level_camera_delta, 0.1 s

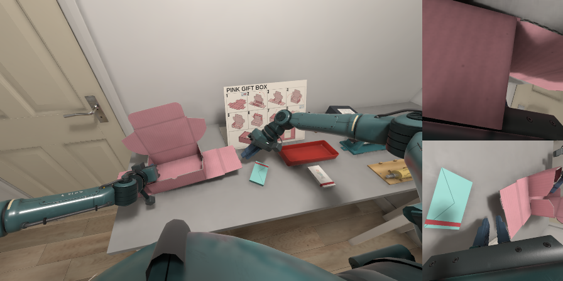R 149 493 436, -58 81 -11, -80 -59 -15, 16. L -251 514 390, -5 56 83, -97 17 -18, 2. Base. Head -11 43. Camera 559, 0 68 73, 100 0 0

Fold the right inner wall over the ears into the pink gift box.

R477527498500501500500 L501505500503500500498 B500500500
